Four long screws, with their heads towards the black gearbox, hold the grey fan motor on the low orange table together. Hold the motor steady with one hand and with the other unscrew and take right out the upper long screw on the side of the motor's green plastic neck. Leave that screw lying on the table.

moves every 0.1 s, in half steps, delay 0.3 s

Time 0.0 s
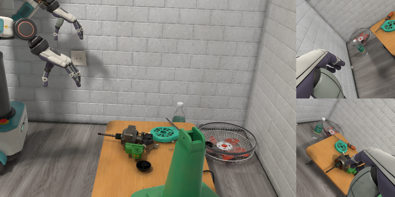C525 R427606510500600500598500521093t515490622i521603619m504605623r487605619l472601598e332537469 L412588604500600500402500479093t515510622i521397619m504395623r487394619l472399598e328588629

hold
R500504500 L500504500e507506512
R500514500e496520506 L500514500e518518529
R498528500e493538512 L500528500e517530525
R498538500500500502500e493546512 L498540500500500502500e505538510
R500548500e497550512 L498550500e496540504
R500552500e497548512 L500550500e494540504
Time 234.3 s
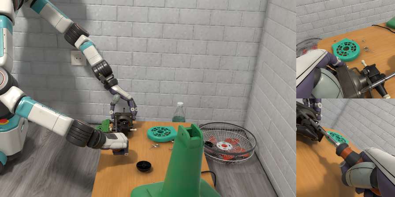C525 R482668490526594523583466544000t536578583i519532575m506528573r491526569l481529564e380602490 L479656543496588453400493496074t515492623i522403621m505405623r489406620l472409604e414593634

R516486505503500446500
R514484505503500446500 Lr499507501
R512484505503502448500
R508488502502502460500
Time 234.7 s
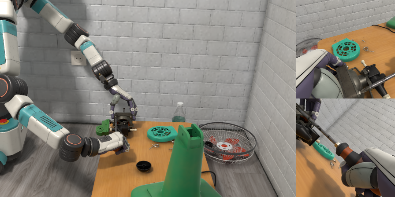C525 R486665491562574526562434542000t536578582i519532575m506528573r491526569l481529564e381612503 L479656543496588453400493496074t515492623i522402621m505405623r488405620l472409604e414593634

R504492502501500476500
R502498500500500494500
R500504496500500508500
R498506492499500514500
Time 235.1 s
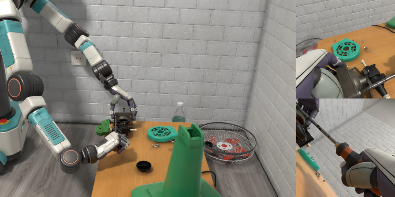C525 R489661491583549527537416540000t536578582i519532574m506528573r491526569l481529564e394611508 L479656543496588453400493496074t515492623i522403621m505405623r488406620l472409604e414593634

R499506490499500520500
R492514492496500542500e439510481
R486518495495500560500e424502464
R482516499494502566500e437482449
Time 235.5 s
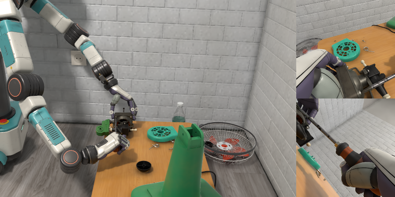C525 R489662489578556527543420540000t536578582i519532574m506528573r491526569l481529564e393611507 L479656543496588453400493496074t516492623i522402621m505405623r488406620l472409604e414593634

R480514499494502568500
R478512499496500568500
R476510499496500568500
R474508499496500568500
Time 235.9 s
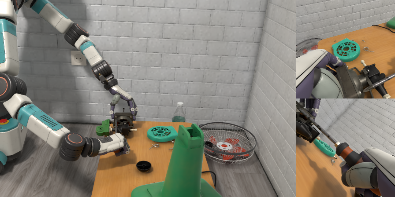C525 R485667489549584524572446543000t536578582i519532574m506528573r491526569l481529564e381610500 L479656543496588453400494496074t516492623i522402621m505405623r488406620l472409604e414593634

R474504499496500570500
R474500497496502570500
R474496495494502568500
R474492497494500568500
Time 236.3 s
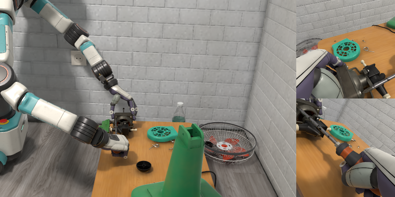C525 R477670488494598519589497545000t536578582i519532574m506528573r491526569l481529564e387594484 L479656543496588453400494496074t516492623i521402621m505405623r488406620l472409604e414593633

R476488499496500566500
R484488503497500550500
R492492506498500530500
R496496506499500514500
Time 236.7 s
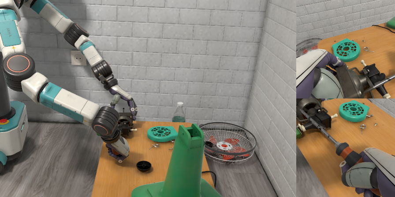C525 R469668487446583515579543543000t536578582i519532574m506528573r491526569l481529564e405588488 L479656543496588453400494496074t516492623i521402621m505405623r488406620l472409604e414593633

hold
hold
Lt500454486i498525502m501519499r500506500
hold
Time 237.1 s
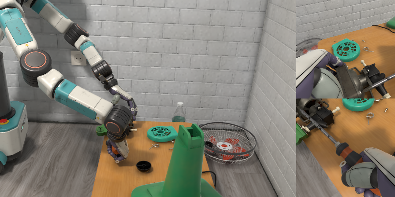C525 R467667488435574514572555542000t536578582i519532574m506528573r491526569l481529564e412587492 L479656543496588453400494496074t516492623i521402621m505405623r488406620l472409604e414593633

R502500500502500498500
R502500502502500496500 Lr500507501
R502500502500500494500
R502500502500500494500
R502500504500500496500
R502500502500500496500
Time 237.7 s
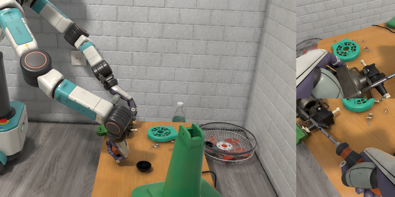C525 R468667488436576515573553543000t536578582i519532574m506528573r491526569l481529564e411587491 L479656543496588453400493496073t516492623i521403621m505405623r488406620l472409604e414593633

Lt499454486i500524502
hold
hold
R500500502
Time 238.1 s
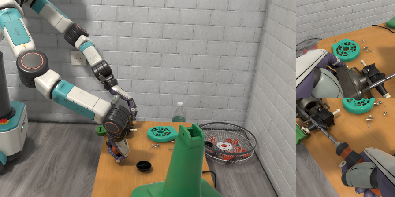C525 R468667488439577515575551543000t536578582i519532574m506528573r491526569l481529564e409588490 L479656543496588453400493496073t516492623i521403621m505405623r488406620l472409604e414593633

R500500504500500496500
R508504506501500476500
R516506507504500456500
R518506507505500446500
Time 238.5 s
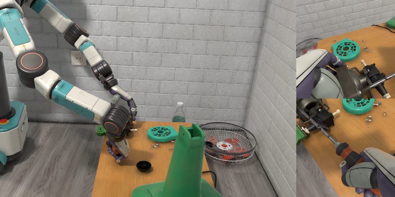C525 R468668488439578515575551543000t536578582i519532574m506528573r491526569l481529564e409588490 L479656543496588453400493496073t516492623i522403621m505405623r488406620l472409604e414593633

R520504505503500444500e429510472
R522500505503500444500
R522498505505498444500
R520498505505500444500
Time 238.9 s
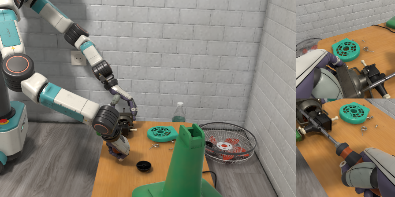C525 R472669489467593518587523544000t536578582i519532574m506528573r491526569l481529564e394590483 L479656543496588453400493496073t515492623i522403621m505405623r488406620l472409604e414592633

R520496505503500444500
R520494505503500444500
R518492503503500446500
R516490503503502446500
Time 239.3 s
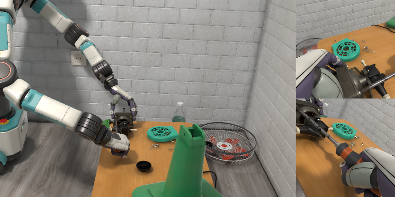C525 R478669490502598521589489544000t536578582i519532574m506528573r491526569l481529564e385595484 L479656543496588453400493496073t515492623i522403621m505405623r488406620l472409604e414592633

R516488503503502444500
R516488503505500444500
R514486503505500446500
R512484503505500446500
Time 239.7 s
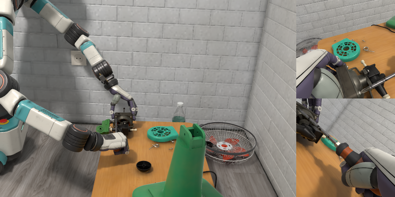C525 R484667490541588523577453543000t536578582i519532574m506528573r491526569l481529564e379607495 L479656543496588453400493496073t515492623i522403621m505405623r488406620l472409604e414592633

R510482503503500448500
R508486502502500460500
R506492502503500478500
R502498498500500496500
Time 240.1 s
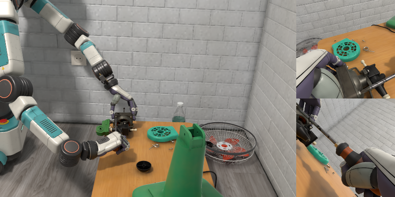C525 R488662491576559527547422541000t536578582i519532574m506528573r491526569l481529564e390612507 L479656543496588453400493496073t515492623i522403621m505405623r488406620l472409604e414592633

R500504494500500508500
R499506490499500516500
R497506488499500524500
R490512491496500542500e437510481 Lt501455486
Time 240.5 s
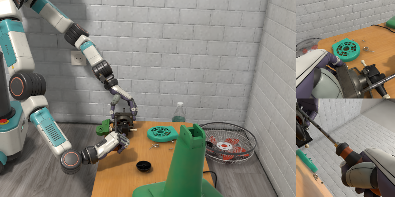C525 R489660491584547527535415540000t536578582i519532574m506528573r491526569l481529564e396610507 L479656543496588453400493496073t515492623i522403621m505405623r488406620l472409604e414592633

R486518495495500558500e428498464
R482518499496500566500e441478447
R480516499496502568500
R480512499494500568500
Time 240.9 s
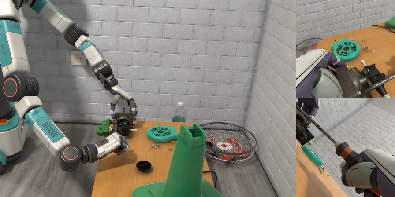C525 R488663489572564526551425542000t536578582i519532574m506528573r491526569l481529564e388611505 L479656543496588453400493496073t515492623i522403621m505405623r488406620l472409604e414592633

R478508499496500568500
R476506499496500570500
R474504499496500570500
R474500495494502568500
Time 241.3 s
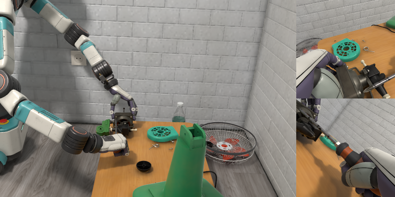C525 R482668488526594522583467545000t536578582i519532574m506528573r491526569l481529564e382600488 L479656543496588453400493496073t515492623i522403621m505405623r488406620l472409604e414593633

R472498495494502568500
R474492497496502570500
R476490499496500566500
R484488503497500548500
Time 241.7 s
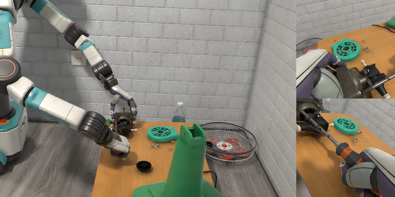C525 R474670488475595517588515545000t536578582i519532574m506528573r491526569l481529564e396589484 L479656543496588453400493496073t515492623i522403621m505405623r488406620l472409604e414593633

R492492506498500530500
R496496504499500514500
R500498504500498504500
hold
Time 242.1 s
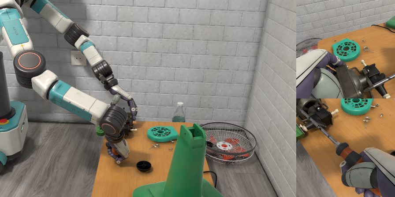C525 R468668487440579515576549543000t536578582i519532574m506528573r491526569l481529564e409587490 L479656543496588453400493496073t515492623i522403621m505405623r488406620l472409604e414593633

hold
R502500504500500498500
R502500506502500496500
R502500504502500494500
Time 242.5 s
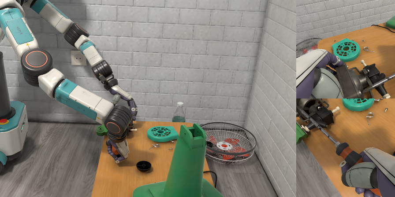C525 R467667487435574514572555543000t536578582i519532574m506528573r491526569l481529564e413587492 L479656543496588453400493496073t516492623i522403621m505405623r488406620l472409604e414593633

R502500502500500494500
R500500504500500494500
R500500504
hold
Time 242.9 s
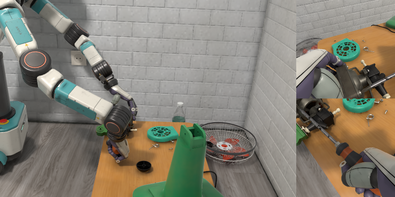C525 R468667488437576515573553543000t536578582i519532574m506528573r491526569l481529564e411587491 L479656543496588453400493496073t516492623i522403621m505405623r488406620l472409604e414593633

hold
R502500502500500498500
hold
R500498502
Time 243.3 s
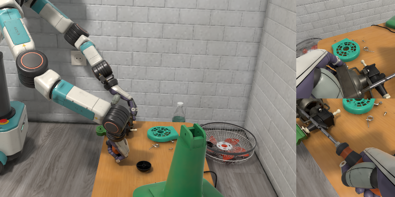C525 R468668489439577515575551543000t536578582i519532574m506528573r491526569l481529564e409587490 L479656543496588453400493496073t516492623i522403621m505405623r488406620l472409604e414593633

hold
hold
hold
hold
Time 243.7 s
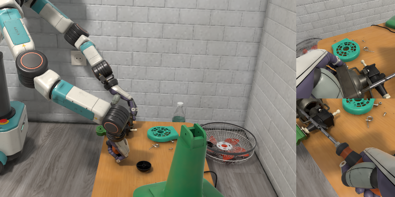C525 R468668489439578515575550543000t536578582i519532574m506528573r491526569l481529564e409587490 L479656543496588453400493496073t516492623i522403621m505405623r488406620l472409604e414593633

hold
hold
hold
R502500504500500496500
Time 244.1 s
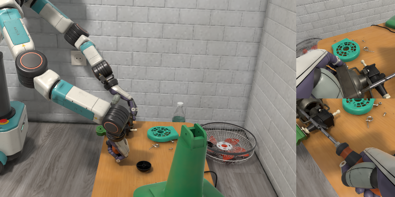C525 R468667489439578515575550543000t536578582i519532574m506528573r491526569l481529564e409587490 L479656543496588453400493496073t516492623i522403621m505405623r488406620l472409604e414593633

R508504506501500478500 Lt502455486r499507501
R516508507504500456500
R520506505505498446500
R520504505503498444500e431506472
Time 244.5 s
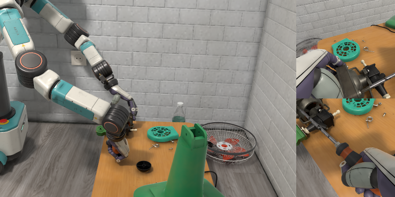C525 R468667489440579515576549543000t536578582i519532574m506528573r491526569l481529564e408587489 L479656543496588453400493496073t515492623i522403621m505405623r488406620l472409604e414593633

R520500505503500444500
R522498505503500444500
R522498505503500444500
R520496505505500444500
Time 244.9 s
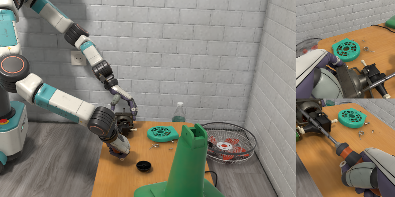C525 R473670490472594518588518544000t536578582i519532574m506528573r491526569l481529564e394589483 L479656543496588453400493496073t516492623i522403621m505405623r488405620l472409604e414592634

R518494505503500446500
R518494503503500446500
R518492503503500444500
R516490505503502444500
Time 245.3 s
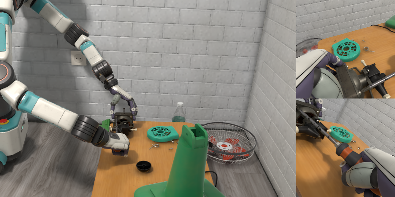C525 R480669490517596522586475544000t536578582i519532574m506528573r491526569l481529564e381600488 L479656543496588453400493496073t516492623i522403621m505405623r488405620l472409604e414592633

R514486505503502444500
R514486505503500446500
R514484505503500446500
R512484505505500448500
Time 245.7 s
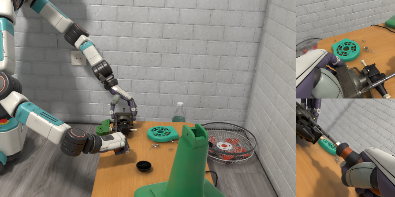C525 R485666490554580525569441542000t536578582i519532574m506528573r491526569l481529564e381611501 L479656543496588453400493496073t516492623i522403621m505405623r488405620l472409604e414592633

R508488504504500460500
R504492502501502476500
R502498500498502494500
R500502496500500508500
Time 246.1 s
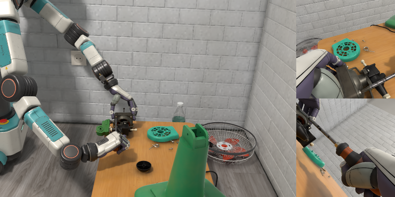C525 R489662491578556527544420540000t536578582i519532574m506528573r491526569l481529564e390612507 L479656543496588453400493496073t516492623i522403621m505405623r488405620l472409604e414592633

R498506494499500516500
R496508492497500522500
R492514494496500540500
R488516495497500558500e430496460
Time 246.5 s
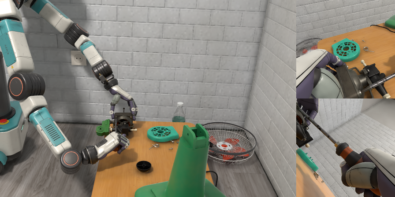C525 R489661490582550527538416540000t536578582i519532574m506528573r491526569l481529564e395610507 L479656543496588453400493496073t516492623i522403621m505405623r488406620l472409604e414592633

R482516497496500566500
R478516499494500568500
R478512499494500568500
R478510499496500568500
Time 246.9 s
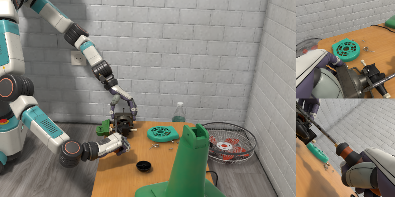C525 R487665489564572525560432542000t536578582i519532574m506528573r491526569l481529564e384611502 L479656543496588453400493496073t516492623i522403621m505405623r488406620l472409604e414593633

R476506499496502568500 Lt500455486m500519499
R474504499496502568500
R474500497496500570500
R474496495496500570500
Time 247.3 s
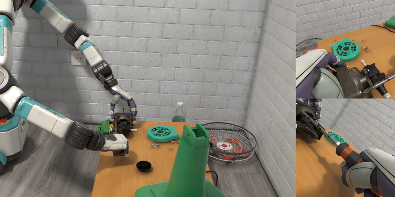C525 R481669489519596521585473545000t536578582i519532574m506528573r491526569l481529564e382599487 L479656543496588453400493496073t517492623i522403621m505405623r488406620l472409604e414593633

R474492497494502568500
R476490499494502566500
R484490501497500550500
R492492506498500530500 Lt499455486r500506501
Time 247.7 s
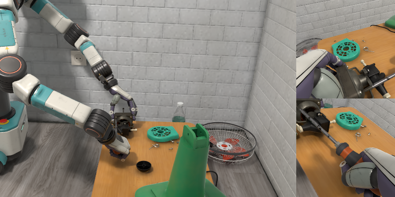C525 R473670488468593518587521545000t536578582i519532574m506528573r491526569l481529564e396589483 L479656543496588453400494496073t517492623i521403621m505405623r488406620l472409604e414593633

R496496506499498514500
hold
R500498502
hold
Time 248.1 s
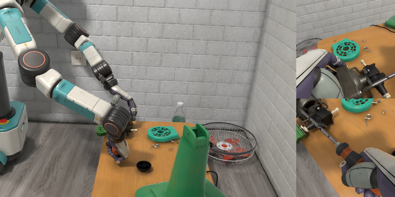C525 R468667487436576515573553542000t536578582i519532574m506528573r491526569l481529564e412586491 L479656543496588453400494496073t517492623i521403621m505405623r488406620l472409604e414593633

hold
hold
R502500498500500498500
R502500498500500496500 Lt498455486
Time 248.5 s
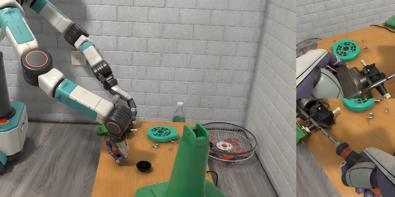C525 R468667488435575514572554543000t536578582i519532574m506528573r491526569l481529564e413586492 L478656543496588453400493496073t516492623i522403621m505405623r488406620l472409604e414593633

R502500500500500496500
R502500502500500496500
R502500502502500494500
R500500504502500494500
hold
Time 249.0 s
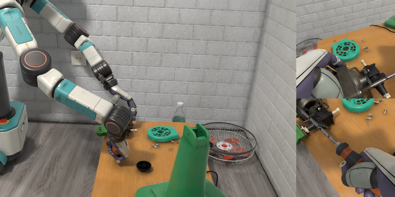C525 R468667488437576514573553543000t536578582i519532574m506528573r491526569l481529564e412586491 L478656543496588453400493496073t516492623i522403621m505405623r488406620l472409604e414593633

hold
hold
hold
hold
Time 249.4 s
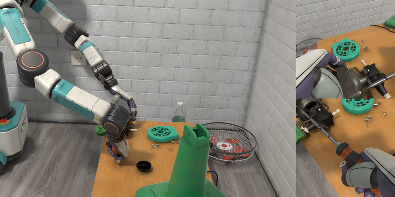C525 R468668488439578515575550543000t536578582i519532574m506528573r491526569l481529564e410587490 L479656543496588453400493496073t516492623i522403621m505405623r488406620l472409604e414593633

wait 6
R500498500
hold
R498498498
hold
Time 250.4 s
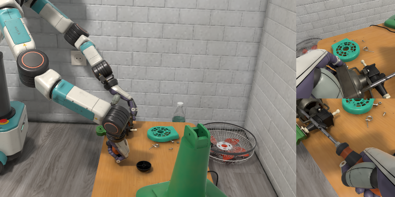C525 R468668488439578515575550543000t536578582i519532574m506528573r491526569l481529564e410587490 L479656543496588453400493496073t516492623i522403621m505405623r488406620l472409604e414593633

hold
R500498500
hold
hold
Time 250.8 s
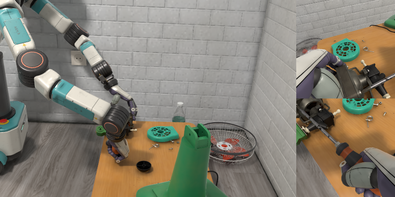C525 R468668488439578515575550543000t536578582i519532574m506528573r491526569l481529564e410587490 L479656543496588453400493496073t516492623i522403621m505405623r488405620l472409604e414593633

hold
R500498502
R502500502500500496500
R508504502501500476500
